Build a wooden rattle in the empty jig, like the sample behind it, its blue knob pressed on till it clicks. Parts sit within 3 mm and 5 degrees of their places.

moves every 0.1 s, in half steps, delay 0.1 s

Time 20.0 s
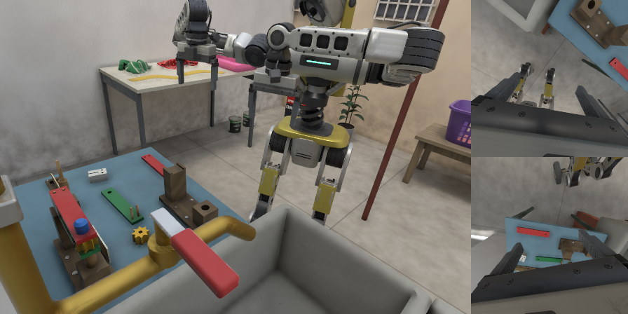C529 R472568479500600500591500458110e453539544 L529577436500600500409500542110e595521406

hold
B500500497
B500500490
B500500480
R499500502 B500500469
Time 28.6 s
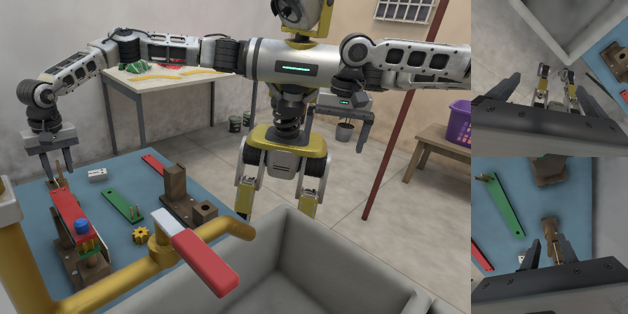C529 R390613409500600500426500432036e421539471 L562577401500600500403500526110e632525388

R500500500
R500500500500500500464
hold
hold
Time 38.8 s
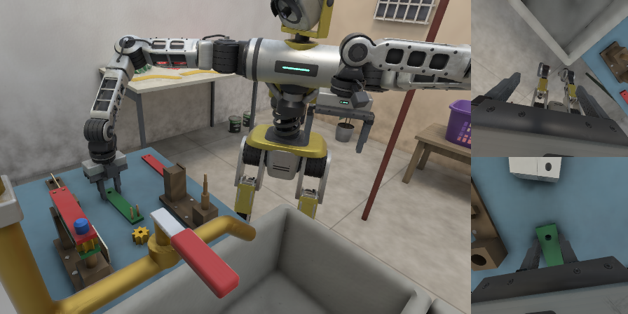C529 R411642428500600500569500573035e420546486 L562577401500600500403500526110e632525388

R506444496500492500500
R515414492500478500500
R526396488500464500500
R535390483500454500500
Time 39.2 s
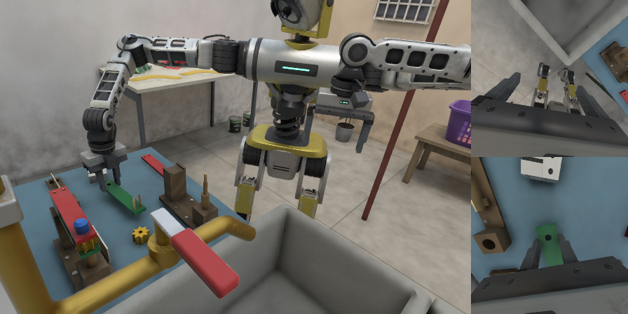C529 R414629426500600500560500580035e421545493 L562577401500600500403500526110e632525388

R543394478500444500500
R555416473502430501500
R565442469502418501500
R571464467500412500500
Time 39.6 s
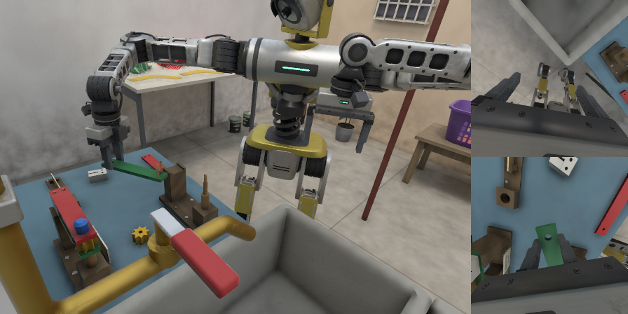C529 R424608421499600500518500598035e420543492 L562577401500600500403500526110e632525388

R573476468501412498500
R574482471501412498500
R574482471500412500500
R575480471498412499500e503482446
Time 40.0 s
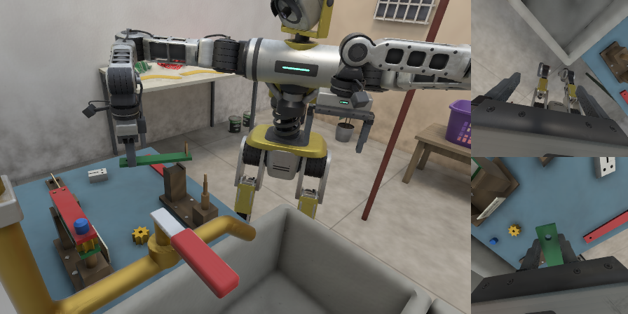C529 R440603415500600500453500588035e420540482 L562577401500600500403500526110e632525388

R577480472501410498500e503476446
R577482472501410498500
R579482473500412500500
R578482475500412500500
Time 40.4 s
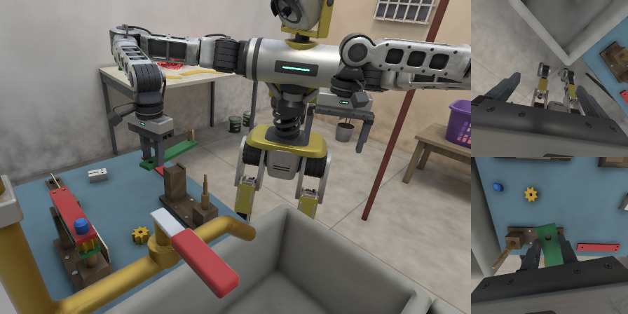C529 R456599408500600500408500540035e421536469 L562577401500600500403500526110e632525388

R577482477500412500500
R576484479501412498500
R576490480501414498500e525480437
R568498483499422497500
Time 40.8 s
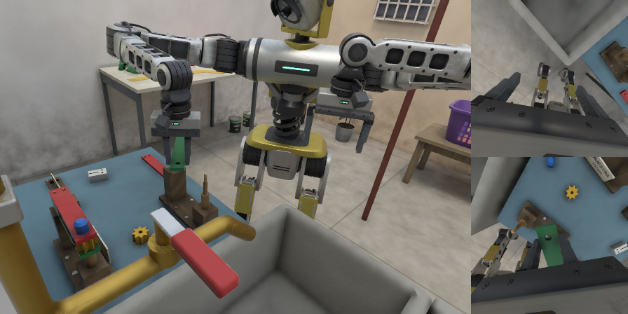C529 R473595403500600500403500475035e426533455 L562577401500600500403500526110e632525388

R557506487498434499500
R542508491500452500500
R527506495500468500500
R512502497500484500500
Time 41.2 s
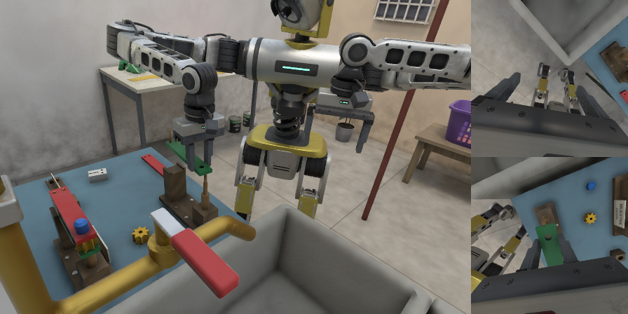C529 R484596401500600500423500436035e430532447 L562577401500600500403500526110e632525388

hold
hold
hold
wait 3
R500504500
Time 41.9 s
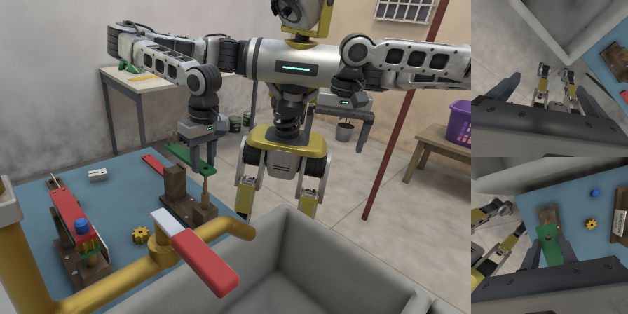C529 R485596401500600500426500432035e430532446 L562577401500600500403500526110e632525388

R500510500
R500512500
R500514500
R500520500
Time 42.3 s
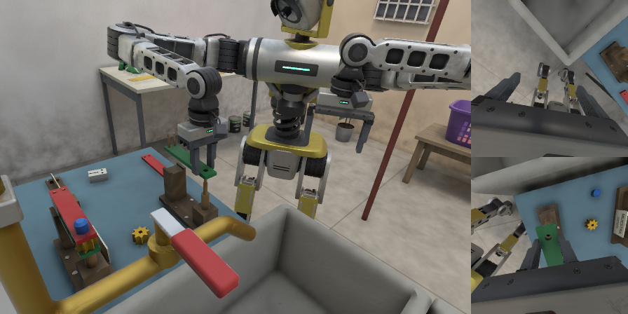C529 R485599401500600500426500433035e430533446 L562577401500600500403500526110e632525388

R500528500
R500530500
R500532500
R500530500
